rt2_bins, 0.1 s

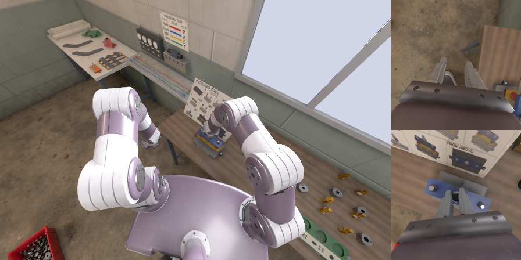R 487 21 149, 40 0 -92, -1 -100 -1, 19. L 321 344 194, 23 35 -91, 83 -55 0, 44. Base. Camera 11 17 904, 53 11 -84, 21 -98 0

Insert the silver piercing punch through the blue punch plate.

0 128 128 124 128 128 128 255 128 128 128 128 128 128 135 128 128 128
